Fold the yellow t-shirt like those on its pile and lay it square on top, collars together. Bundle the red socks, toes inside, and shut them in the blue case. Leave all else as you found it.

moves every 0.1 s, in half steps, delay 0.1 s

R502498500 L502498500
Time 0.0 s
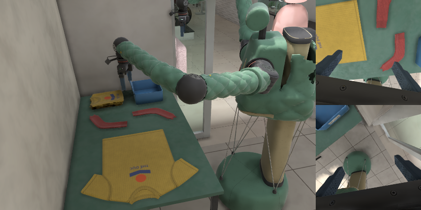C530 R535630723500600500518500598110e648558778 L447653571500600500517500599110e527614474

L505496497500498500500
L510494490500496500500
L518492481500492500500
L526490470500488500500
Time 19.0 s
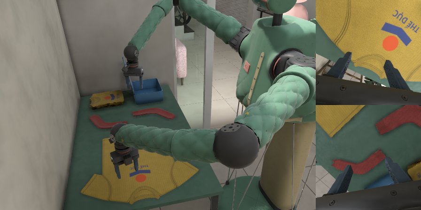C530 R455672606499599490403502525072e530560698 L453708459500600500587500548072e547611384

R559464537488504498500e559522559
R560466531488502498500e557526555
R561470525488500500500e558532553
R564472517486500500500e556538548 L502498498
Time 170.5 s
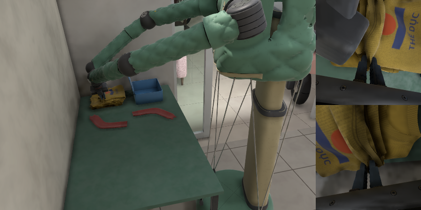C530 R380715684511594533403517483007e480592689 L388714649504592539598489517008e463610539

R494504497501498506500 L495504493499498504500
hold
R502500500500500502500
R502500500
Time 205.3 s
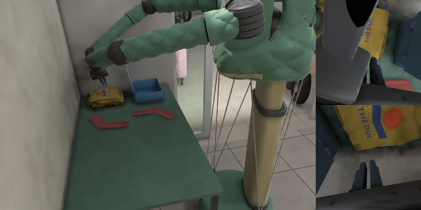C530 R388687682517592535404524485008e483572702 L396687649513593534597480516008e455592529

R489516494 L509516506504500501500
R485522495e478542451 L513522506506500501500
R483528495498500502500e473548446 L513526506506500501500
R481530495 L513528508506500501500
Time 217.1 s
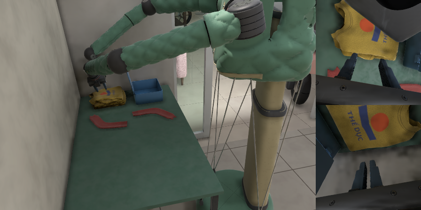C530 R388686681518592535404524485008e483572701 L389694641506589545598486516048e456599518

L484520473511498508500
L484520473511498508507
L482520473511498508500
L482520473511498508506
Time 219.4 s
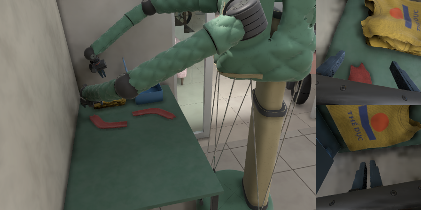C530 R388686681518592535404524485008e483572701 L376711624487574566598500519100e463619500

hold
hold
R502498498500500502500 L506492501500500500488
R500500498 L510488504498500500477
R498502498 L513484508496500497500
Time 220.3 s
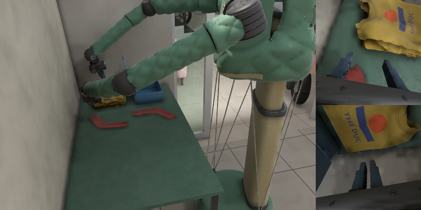C530 R386690681516593533404523485008e483575700 L381707629491578562598496518053e461614503

R492512497499500504500 L530474528491502494488e493482550
R492514497 L527472529491502494500e495488552
R494516499500498502500 L528480525491502492489e499496553
R494516497498498502500 L528482527493502493500e501500555
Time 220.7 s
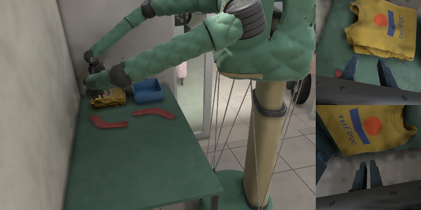C530 R384693681515593533403521484008e482578698 L386703634495582557598493518032e458607508

R494514499 L528488527493502493496
R494514497 L526492525493502493500
R494512497 L526496525493502495496
R494514497 L529500530493502493500
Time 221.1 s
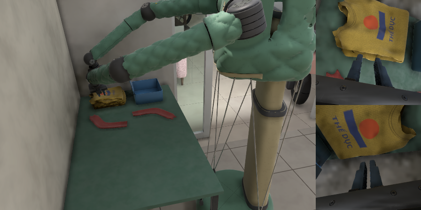C530 R382697681514594532403520484008e481581695 L391701641501585553598488517022e457605514

R496514497 L529504531493504493497
R494514497500500502500 L533506534494504491500
R494516497 L531508532494502491496
R494516497498500500500 L529508531495502493500e518520572
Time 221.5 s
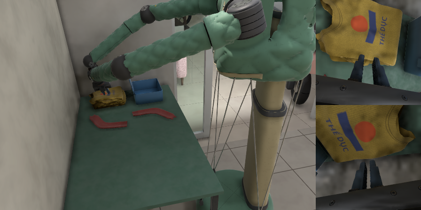C530 R380702681514594532403520484008e480585693 L397703648508587548597483515015e459607524

R494516497 L527510529495502493496e520520571
R496514497 L526510525495502493500e522524569
R499514496 L521512520497502495500
R500514498 L518510515499502496500
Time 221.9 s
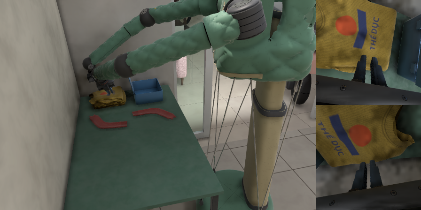C530 R379706680514594531403520483008e479589689 L403707655514588545596478514011e461608532

R502514498 L513512508498500498500
R500514498e487540449 L509512506
R502514498e485540449 L504512501500500500503
R502514498e488544451 L504514499
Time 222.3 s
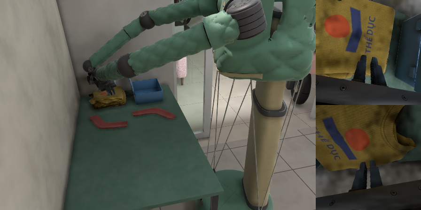C530 R378711680514594531403520483008e479592686 L405710657515588544596476514011e463611535

R502516498e490546452 L506518499
R502514498 L504516499500500502495
R504510499 L502514498
R504506499 L502508498
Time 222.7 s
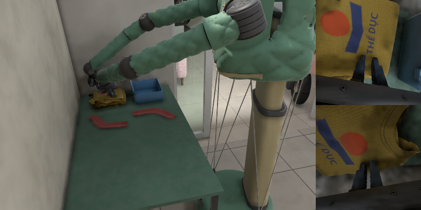C530 R378715680514594531403520483008e478595684 L405715658515588544596476514013e464614537

R502502498 L504504499
R502498498
hold
R506496499 L507498497
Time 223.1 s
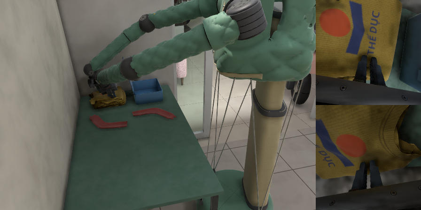C530 R378716681514594531403520483008e478596684 L405716658515588544596477514009e465614538

R508496499 L509498497
R510496500 L510496500
R510494500 L510496500500500500497
R510494500 L510496500
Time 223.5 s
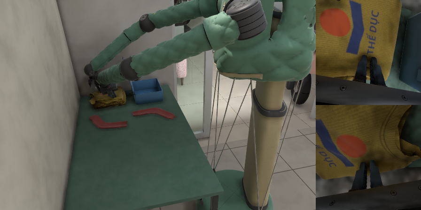C530 R380716681514594531403520483008e479595685 L406717658515588544596477514005e464615537

R511494498 L513496498
R511494498 L513494498500500500508
R511494498 L509494497
R511496498 L509496497
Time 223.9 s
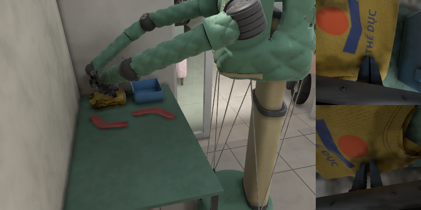C530 R381716681514594531403520483008e480594688 L408717658515588544596476514009e464614536

R510496500 L511496498
R510496500 L510496500
R510494500 L508494499
hold
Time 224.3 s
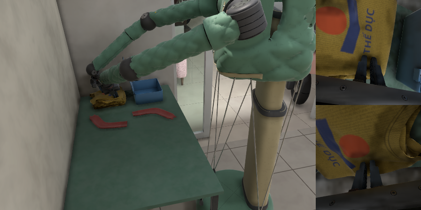C530 R383716681514594531403520483008e481594689 L410717658515588544596476514009e464614535

R504496499
hold
hold
hold
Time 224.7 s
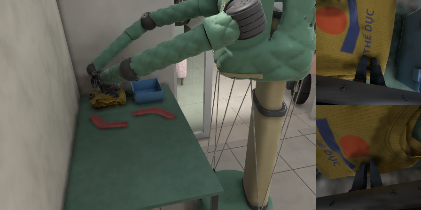C530 R383716681514594531403520483008e481594689 L410717658515588544596476514009e464614535

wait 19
L505496497
hold
R507496497 L504496499
R509496497500502498500 L508496499
R508496499 L511496498500500498500e511510532
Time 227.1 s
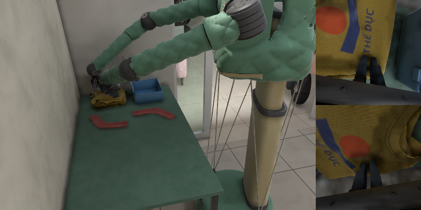C530 R384716681514594531403520484008e481594690 L410717658515588544596476514009e464614535

R509496497500500498500 L509496497
R510496500 L508496499
R508496499500500498500
R506494499 L507496497
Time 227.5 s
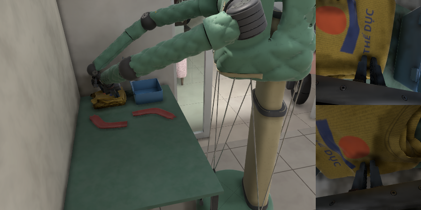C530 R385717681516594531404522484008e481594690 L412717658516588544596476514009e463614535

R505492497 L505492497
R502488498 L501488496
R500480498 L499480496
R500474498 L499474496
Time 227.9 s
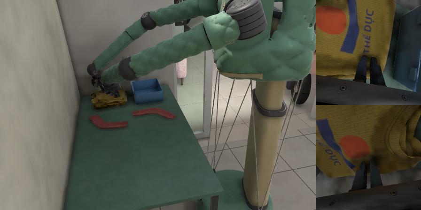C530 R385715681516594530404522484008e481593691 L412716658516588544596475514009e463613533

R500470498e488504476 L498470498
R500470498 L498470498500500502500
R496468497502500502500 L494470497
R498472498 L493470495499500504500
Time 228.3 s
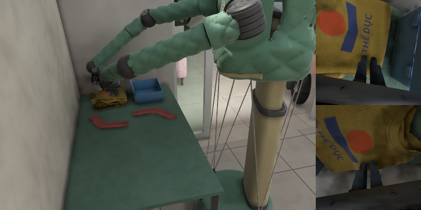C530 R384710681516594531404522484008e481588693 L411710658516588544596476514009e461609532

R498478498 L495476495
R496482497500500502500 L492482497500498502500
R494488497 L487488496499498504500
R492490497499500504505 L481490493499500506505
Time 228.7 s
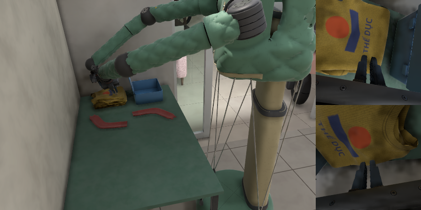C530 R383706681515594531403520484008e481586693 L408706657513589544597479515009e460607531

R491492494499500506500 L471492491499500508500e510504536
R487492494499498506500 L461492489499498508503
R485494493499498506500 L455492488496498510500
R485494493499500508500 L451494487496498511500
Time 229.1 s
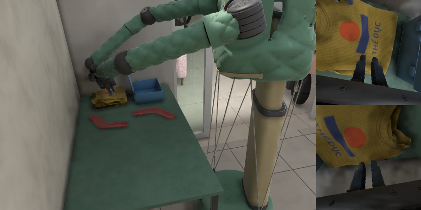C530 R380706680511595530403516483013e481586693 L400706655507590542598485516012e460605533

R483492493499500508500 L447492489496496511500
R481492493499498508500 L446492486496496511500
R483494493501498508500 L448494485496498511500e520512560
R485494495501498508500 L452494485496498511503
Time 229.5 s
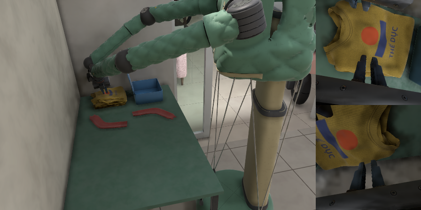C530 R376705679506596529402511482013e480587692 L389705653500592540598492518012e460604538

R487494496499500508500 L457490488496498510500
R489494496499500506503 L464492488497498508503
R492496497499500504500 L475494492499498506500
R497496495 L487494494499500506500
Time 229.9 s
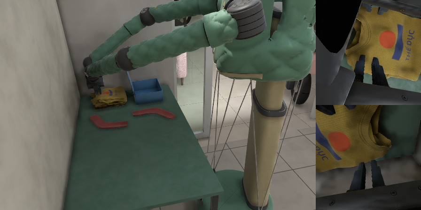C530 R372705678501596528402506482013e480587691 L379705651494593537598498519016e462604542

R501498496 L495496493
R501500496 L501498496
R502506498 L502504498
R502512498 L502508498
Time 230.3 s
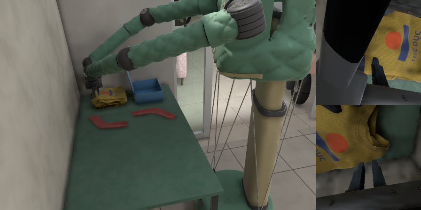C530 R371706678500596528402506482016e480588690 L377706651493593537598500519016e463605544

R503516496e486540453 L503512496
R501518496e488538451 L504514499
R501518496 L507516497
R502518498 L507514495
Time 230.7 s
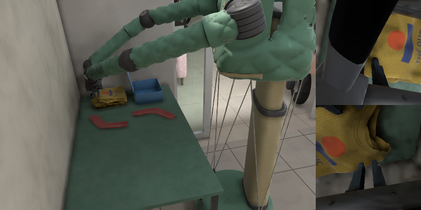C530 R371711678500596528402506482016e479591687 L377710652493593537598500519016e465609547

R502514498 L503510494
R505512497 L507508497
R504508499 L509504495
R502502498 L509500494
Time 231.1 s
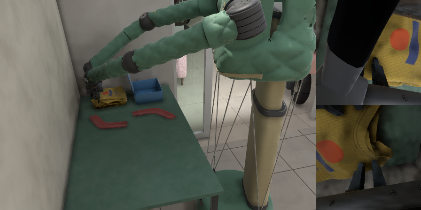C530 R371715678501596528402506482016e479594686 L377715652493593537598500519016e467612551

hold
R503496496 L507492495500500500500
L505490495
hold
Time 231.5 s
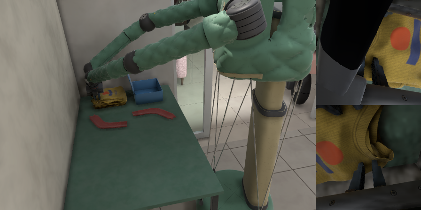C530 R371716678501596528402506482016e479595685 L377716652494593537598499519016e468612552

R502494498
R502496498
R502498498 L509492495
R502500498 L509494495
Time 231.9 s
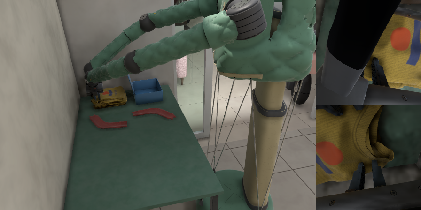C530 R371716678501596528402506482016e479595685 L377716652493593537598499519016e468612552

R504502501
R504502501
R504502501 L511492494
R502502500 L511494494
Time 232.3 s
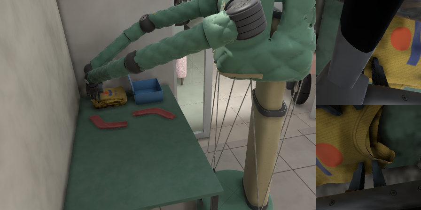C530 R371718678501596528402506482016e479596684 L377716652493593537598499519016e469613553

R502502500
R504502501 L511492496
R504502501 L511492494
hold
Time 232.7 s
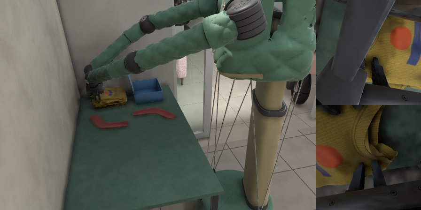C530 R371719679501596528402506482016e479598684 L377717652493593537598499519016e469613553

hold
hold
hold
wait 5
R504494501 L507486495
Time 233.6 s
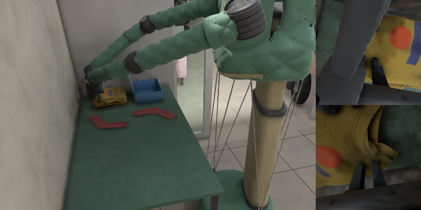C530 R371719679501596528402506482016e479598684 L377717652493593537598499519016e469613553

R504488499 L507478495500500502503
R504478499502498502500 L507470495502500502500
R505470497 L505462493
R505464497 L508458491502498500500
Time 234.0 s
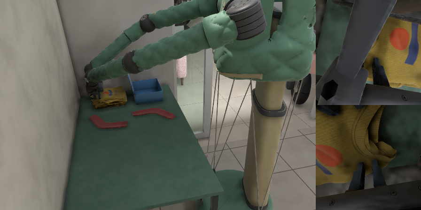C530 R372715679500596528402505481016e479595687 L377712652493592538598500519019e466610548

R505460495 L512460492504500503500
R507460497 L508466491504500503500
R507464497500500500504e489502480 L507476493504500501509
R507466497 L508486491504500501500
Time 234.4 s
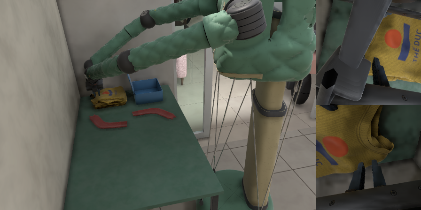C530 R372708679499596528402505481016e480589691 L378707650492591540598500520028e462607540

R507466497500500498508 L508492487506500501508
R513468498 L509496481506500501500
R513464498502500498505 L512496476508500503508
R516462499503500496500 L515494470510500504500
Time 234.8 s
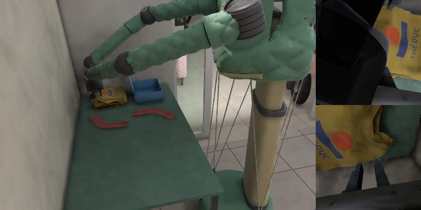C530 R374701679501596529402506481029e481584695 L380707646490589544598501520044e460607531

R519462495503502494504 L516492468510500502508e502516476
R518460499503502492500 L516494464510500502500
R518462499503500492505 L516494464510500502508
R522464500503500492500 L519496463512500502500
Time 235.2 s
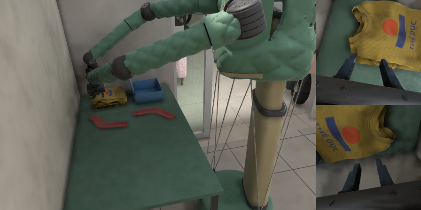C530 R378694679505595531402511482038e482579697 L383707640489586550598501520060e458607518

R522462500503502494504e490496486 L519494463512500502508
R520462500503502494500e489494484 L519496461512500502500
R520464500503500492504 L519496461512500502508
R520466501501502492500 L517496460510500502500
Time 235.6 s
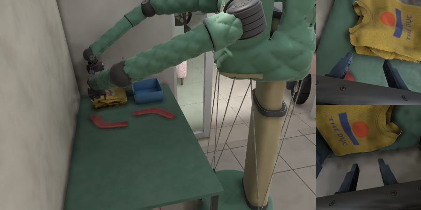C530 R382686679510594533403517483046e483573700 L387707631488580558598500520076e459609503

R520470500501502492505 L514494466510500502508e513526474
R518474499503500494500 L513496470510500502500e512526480
R516476499503500494504 L515496472508500501508
R514478500503502494500 L513496474508500503500
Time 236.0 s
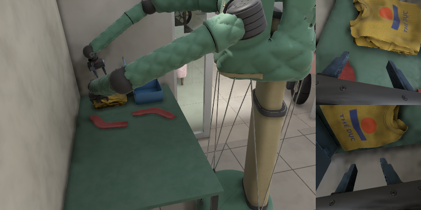C530 R386681679515593534404522484055e484570702 L389707624487576563598500520092e460611493

R512480500503502496505 L512494480506502503508
R508486499 L507496483504500501500
R507492497500500498500 L506496491
R506494499
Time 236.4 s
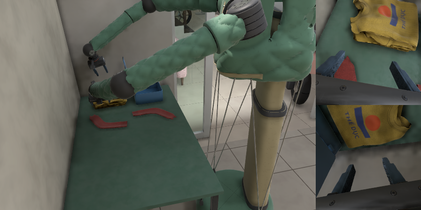C530 R387679679517592535404523485060e484569703 L390707622486574565598500520100e461612488

hold
R502496498
hold
hold
hold
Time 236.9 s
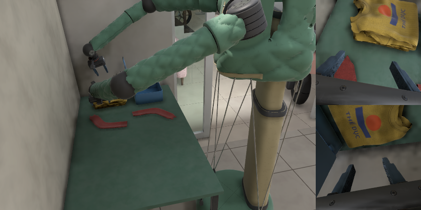C530 R387679679517592535404523485060e484569703 L390707622486574565598500520100e462612488

hold
R505496497
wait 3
R499492494500500502500
R496486487
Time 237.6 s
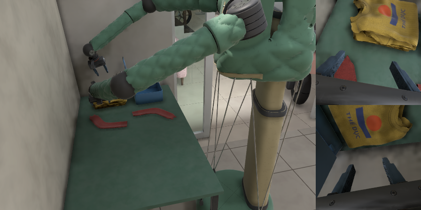C530 R387679679517592535404523485060e484568703 L390707622486574565598500520100e462612488

R493480481497502506500
R489474472497502508500
R484468465494502509500e482504473
R481466460494504511500e481500470
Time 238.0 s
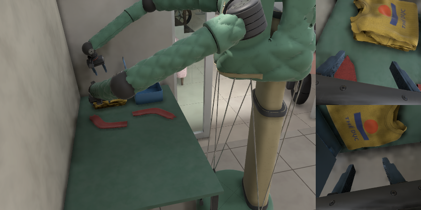C530 R384674673512594532403518485060e484566702 L390707622486574565598500520100e462612488

R481464458494504511500
R482462454494504511500
R481464458494504511500
R481466460494502511500
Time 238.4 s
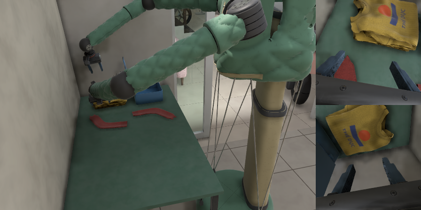C530 R379667664505596527401509488060e483563701 L390707622486574565598500520100e461612488

R484468463494502509500
R487472469495502507500e481506470
R490478476497502506500
R495486483497502504500
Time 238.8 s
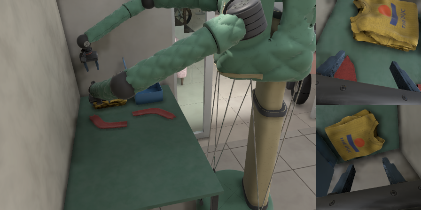C530 R376662658500597523401502489060e482560700 L390707622486574565598500520100e461613488

R501492492
R502494498500500502500
R502496498
hold
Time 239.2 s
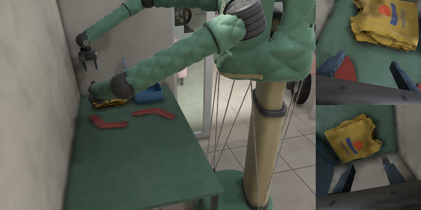C530 R375661657499597522401501489060e482560700 L390707622486574565598500520100e461612488

hold
Re491544484
Re495570491
Re501584494
